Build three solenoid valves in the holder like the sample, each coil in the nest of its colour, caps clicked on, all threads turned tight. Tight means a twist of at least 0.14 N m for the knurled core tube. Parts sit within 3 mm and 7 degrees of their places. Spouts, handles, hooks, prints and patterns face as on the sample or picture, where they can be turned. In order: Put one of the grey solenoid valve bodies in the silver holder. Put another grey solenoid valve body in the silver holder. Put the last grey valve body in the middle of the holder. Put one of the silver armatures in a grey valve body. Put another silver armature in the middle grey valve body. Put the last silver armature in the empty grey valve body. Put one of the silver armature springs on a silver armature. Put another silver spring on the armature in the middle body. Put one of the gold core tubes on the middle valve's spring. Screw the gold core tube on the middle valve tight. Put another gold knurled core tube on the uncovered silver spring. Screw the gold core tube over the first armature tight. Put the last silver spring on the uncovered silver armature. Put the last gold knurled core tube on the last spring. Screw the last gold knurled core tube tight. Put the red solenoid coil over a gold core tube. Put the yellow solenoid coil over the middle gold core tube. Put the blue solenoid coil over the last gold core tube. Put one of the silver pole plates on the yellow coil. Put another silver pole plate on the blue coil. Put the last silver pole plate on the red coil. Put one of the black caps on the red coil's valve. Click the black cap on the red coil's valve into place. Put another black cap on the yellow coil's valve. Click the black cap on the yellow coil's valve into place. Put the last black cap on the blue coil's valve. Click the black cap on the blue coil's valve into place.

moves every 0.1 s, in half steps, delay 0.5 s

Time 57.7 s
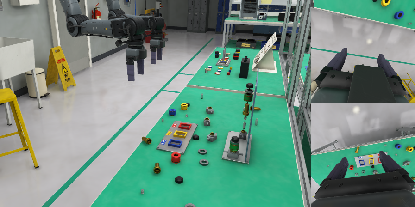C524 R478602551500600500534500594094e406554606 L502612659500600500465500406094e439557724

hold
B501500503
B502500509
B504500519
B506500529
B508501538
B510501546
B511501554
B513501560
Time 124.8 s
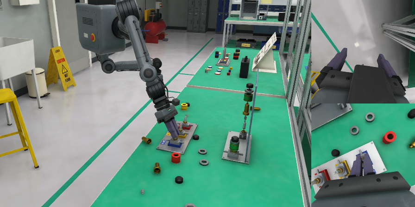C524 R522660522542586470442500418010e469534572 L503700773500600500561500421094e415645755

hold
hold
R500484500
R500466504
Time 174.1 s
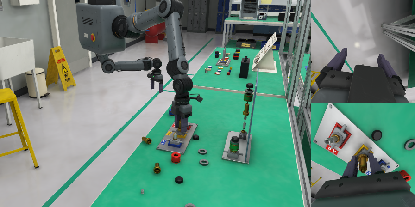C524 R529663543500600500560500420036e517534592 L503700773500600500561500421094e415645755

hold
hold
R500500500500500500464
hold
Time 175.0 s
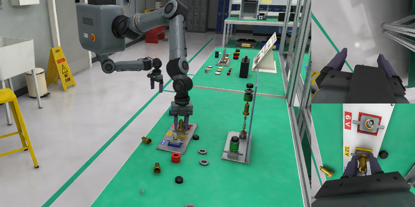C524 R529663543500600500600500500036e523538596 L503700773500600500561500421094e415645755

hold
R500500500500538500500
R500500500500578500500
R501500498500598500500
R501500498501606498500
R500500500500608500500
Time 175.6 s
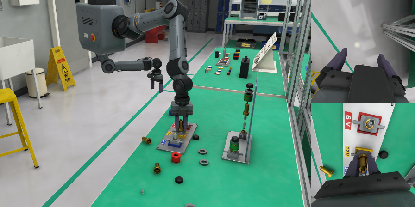C524 R529663543500600500600500500027e523538596 L503700773500600500561500421094e415645755

R500500500500608500500
R500500500498608499500
R500500500498608499500
R500500500500608500500
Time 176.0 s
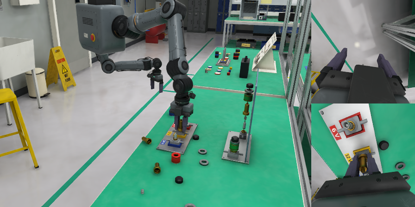C524 R529663543500600500583501445027e520536594 L503700773500600500561500421094e415645755

R500500500500608500500
R500500500500608500500
R500500500500608500500
R500500500500608500500
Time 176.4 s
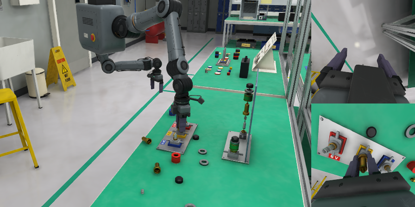C524 R529663543500600500516500401027e515533591 L503700773500600500561500421094e415645755

R500500500500608500500
R500500500500608500500
R500500500500608500500
R500500500500608500500
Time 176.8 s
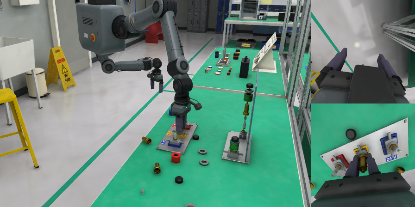C524 R528663543500600500439500421027e509532588 L503700773500600500561500421094e415645755

R500500500500608500500
R500500500500608500500
R500500500500608500500
R500500500500608500500
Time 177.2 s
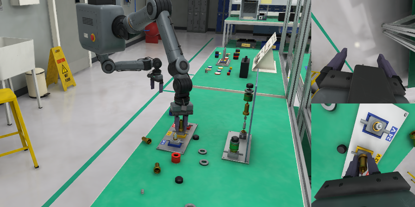C524 R528663543500600500400500491027e503531584 L503700773500600500561500421094e415645755

R502500501500608500500
R503500499500608500500
R501500498501606498500
R500500500501600498500
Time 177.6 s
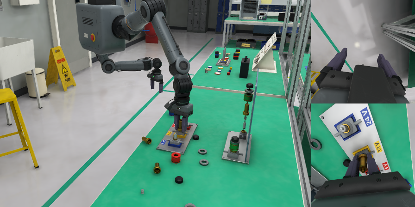C524 R528663543500600500426500567027e496532580 L503700773500600500561500421094e415645755

R500500500500588500510
R503500499500554500509
hold
R500500500
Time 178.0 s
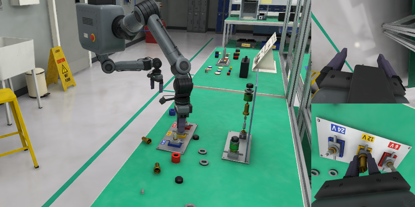C524 R528663543500600500499500600027e489535576 L503700773500600500561500421094e415645755

R499500502500492500500
R499500502500462500500
R502500501500426500500
R500500500500404500500
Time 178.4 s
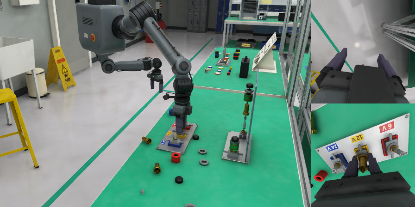C524 R529663543500600500549500587036e484538573 L503700773500600500561500421094e415645755

R500500500500396500500
R500500500500392500500
R500500500500392500500
R500500500500392500500
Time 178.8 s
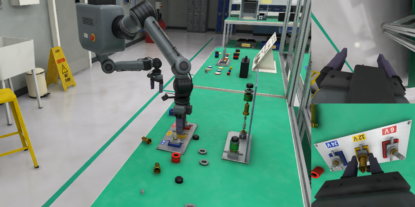C524 R528663543500600500531500595036e485538574 L503700773500600500561500421094e415645755

R500500500500392500500
R500500500500392500500
R500500500500392500500
R500500500500392500500
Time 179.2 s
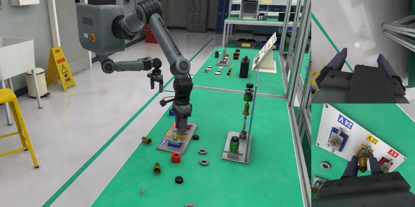C524 R529663543500600500453500589036e491534577 L503700773500600500561500421094e415645755

R500500500500392500500
R500500500500392500500
R500500500500392500500
R500500500500394500500
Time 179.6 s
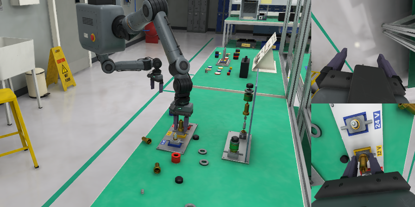C524 R529663543500600500403500526036e499532581 L503700773500600500561500421094e415645755

R500500500501392498500
R500500500500392500500
R500500500500392500500
R500500500500392500500
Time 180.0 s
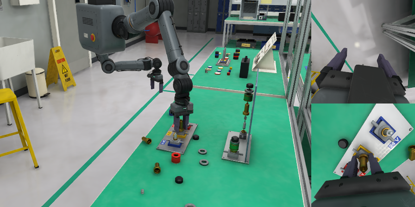C524 R529663543500600500415500447036e505531585 L503700773500600500561500421094e415645755

R500500500500392500500
R500500500500392500500
R500500500500392500500
R500500500500392500500
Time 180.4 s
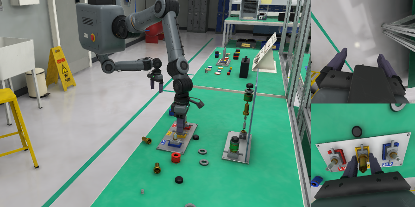C524 R529663543500600500482500402036e512532589 L503700773500600500561500421094e415645755

R500500500500394500500
R501500498500400500500
R500500500500412500500
R500500500502448501500
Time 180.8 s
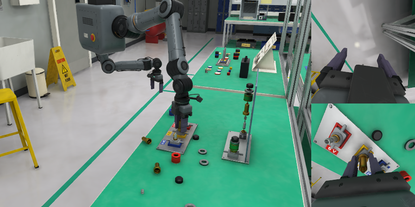C524 R529663543500600500560500420036e517534592 L503700773500600500561500421094e415645755

R500500500502482501500
R500500500500498500500
R500500500500502500464
hold
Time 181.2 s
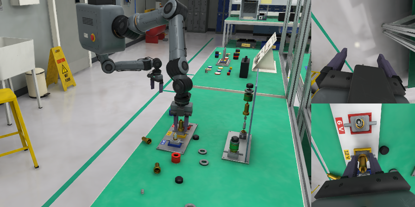C524 R529663543500600499599500485036e522537596 L503700773500600500561500421094e415645755

hold
hold
hold
hold
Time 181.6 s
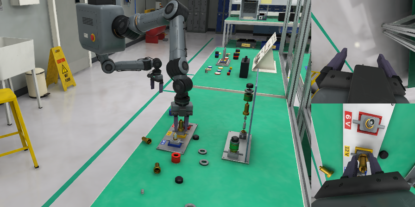C524 R529663543500600500600500500036e523538596 L503700773500600500561500421094e415645755

hold
hold
R500500500500526500500
R500500500500556500500
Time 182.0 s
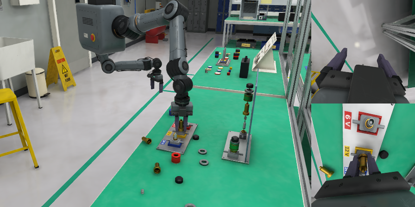C524 R529663543500600500600500500027e523538596 L503700773500600500561500421094e415645755

R500500500500580500500
R500500500500594500500
R502500501500602500500
R502500501500604500500e473484483
R502500501498604499500
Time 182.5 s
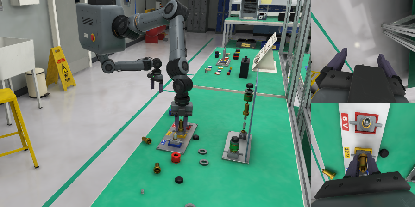C524 R529663543500600500599500486027e523538596 L503700773500600500561500421094e415645755

R502500501498604499500
R503500499501604498500
R503500499501604498500
R503500499500604500500
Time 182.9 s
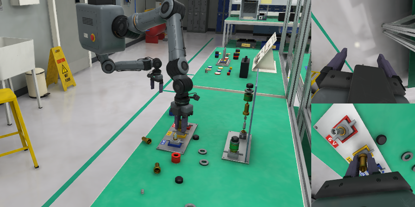C524 R528663543499600500565501424027e519536593 L503700773500600500561500421094e415645755

R503500499500604500500
R503500499498604499500
R501500498498604499500
R501500498500602500500
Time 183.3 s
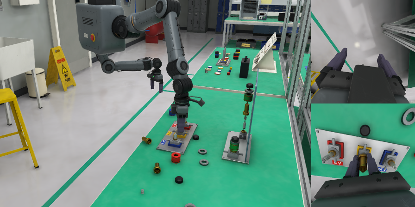C524 R528663543500600500492500400027e513533590 L503700773500600500561500421094e415645755

R501500498500604500500
R501500498498604499500
R501500498498604499500
R501500498500604500500
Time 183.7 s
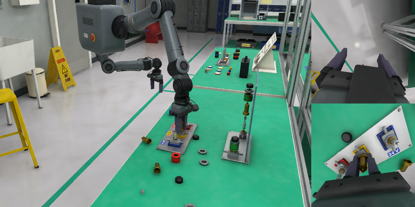C524 R528663543500600500423500436027e508532586 L503700773500600500561500421094e415645755

R501500498500604500500
R500500500500604500500
R500500500500604500500
R500500500500604500500
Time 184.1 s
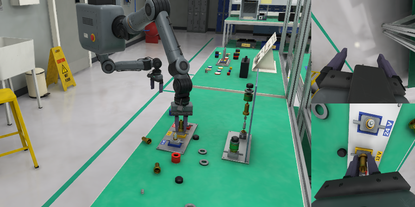C524 R529663543500600500400500510027e501532583 L503700774500600500561500421094e415645755

R500500500500604500500
R500500500500604500500
R500500500500600500500
R500500500500582500500
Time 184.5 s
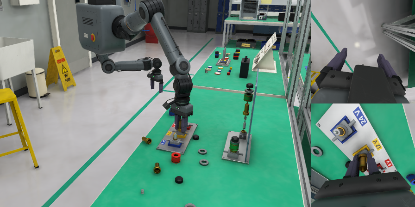C524 R529663543500600500437500578027e495533579 L503700773500600500561500421094e415645755

R500500500501562498500
R500500500501536498500
R500500500500516500500
hold
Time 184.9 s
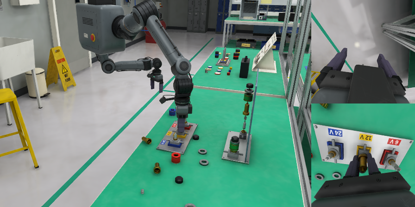C524 R529664543500600500511500599027e488536575 L503700773500600500561500421094e415645755

hold
R500500500500522500500
R500500500500540500500
R500500500500530500500
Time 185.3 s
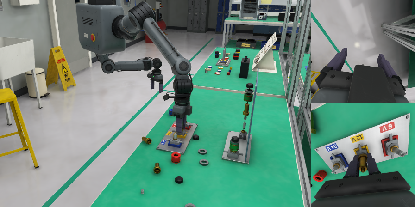C524 R529664543500600500549500587027e484539573 L503700773500600500561500421094e415645755

hold
hold
R500500500500500500510
R500500500500500500509
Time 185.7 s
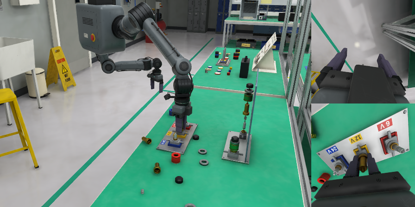C524 R529664543500600500559500581027e483539573 L503700773500600500561500421094e415645755

hold
hold
hold
hold
hold
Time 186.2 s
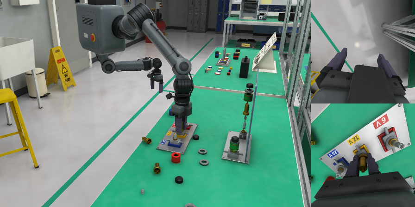C524 R529664543500600500566500575027e482540572 L503700773500600500561500421094e415645755

hold
R500500500500474500500
R500500500500446500500
R500500500500422500500
R502500501500406500500
R500500500500400500500
R500500500500400500500
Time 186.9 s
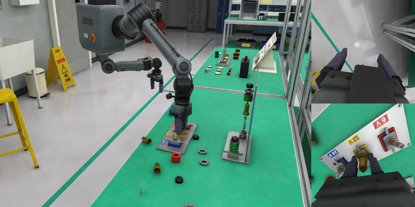C524 R528664543500600500566500575036e482540572 L503700773500600500561500421094e415645755

R500500500500400500500
R500500500500398500500
R500500500500398500500
R500500500500398500500
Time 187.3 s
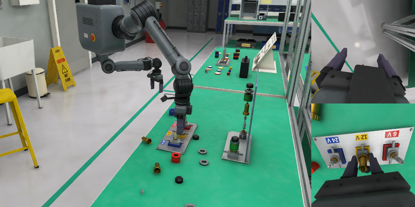C524 R529664543500600500517500599036e487537575 L503700773500600500561500421094e415645755

R500500500500400500500
R500500500500402500500
R500500500500416500500
R500500500500436500500
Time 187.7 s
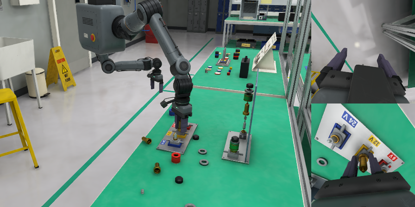C524 R529664543500600500443500582036e493534578 L503700773500600500561500421094e415645755

R500500500500464500500
hold
hold
R500500500500500500464
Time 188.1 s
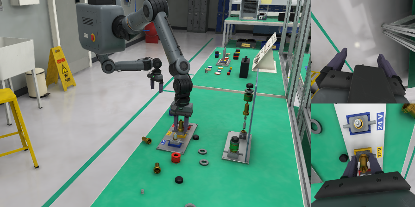C524 R529664543500600500402500520036e500532582 L503700773500600500561500421094e415645755

hold
hold
hold
hold
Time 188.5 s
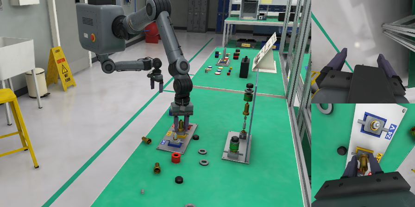C524 R529664543500600500401500489036e502532583 L503700773500600500561500421094e415645755

hold
hold
hold
R500500500500534500500
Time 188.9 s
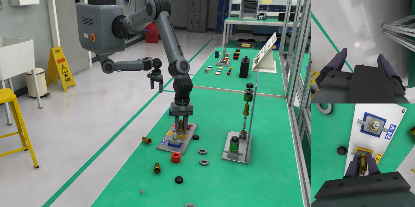C524 R529664543500600500401500489027e502532583 L503700773500600500561500421094e415645755

R500500500500566500500
R500500500501576498500
R500500500501572498500
R502500501500546500500
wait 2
R502500501500532500500
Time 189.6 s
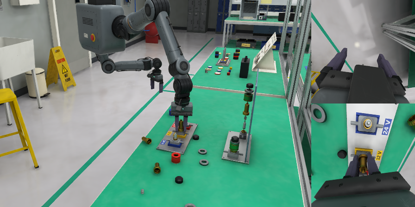C524 R528664543500600500401500513026e500532582 L503700773500600500561500421094e415645755

R502500501500566500500
R502500501500578500500
R501500498500574500500
R501500498500546500500
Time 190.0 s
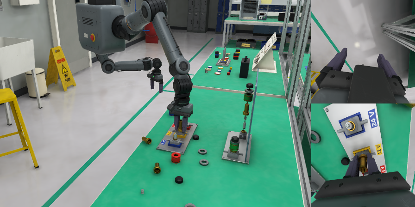C524 R528664543500600500411500546026e497533580 L503700773500600500561500421094e415645755

R500500500500516500500
hold
hold
R500500500500534500500
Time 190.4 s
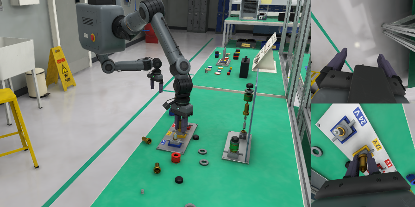C524 R529664543500600500435500576027e494534579 L503700773500600500561500421094e415645755

R500500500500566500500
R500500500500578500500
R498500499500574500500
R498500499500546500500
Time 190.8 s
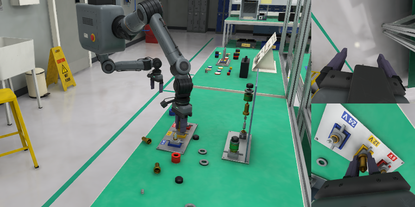C524 R529664543500600500452500588027e493534578 L503700773500600500561500421094e415645755

R500500500500516500500
hold
hold
R500500500500502500513
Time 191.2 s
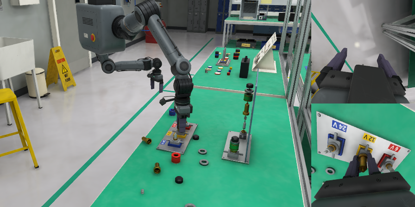C524 R529664543500600500488500599027e489536576 L503700773500600500561500421094e415645755

hold
hold
hold
hold
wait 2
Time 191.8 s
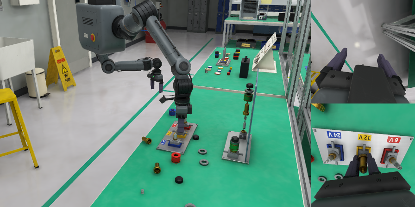C524 R528664543500600500509500600027e487537575 L503700773500600500561500421094e415645755

hold
R500500500500468500500
R500500500500434500500
R500500500500412500500
R500500500500400500500
R500500500500394500500
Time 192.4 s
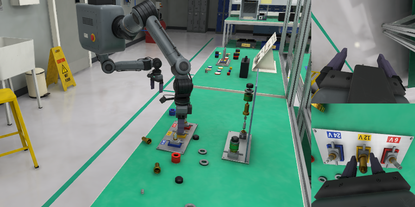C524 R528664543500600500509500600040e487537575 L503700773500600500561500421094e415645755

R500500500500392500500
R502500501500392500500
R500500500500394500500
R500500500500406500500
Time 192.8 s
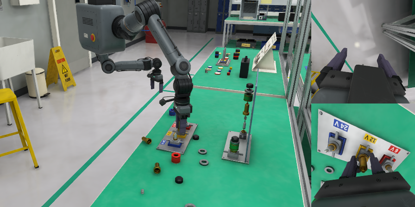C524 R529664543500600500467500595040e491535577 L503700773500600500561500421094e415645755

R500498500500424500500
R499484502500456500500
R500468500
R501448498
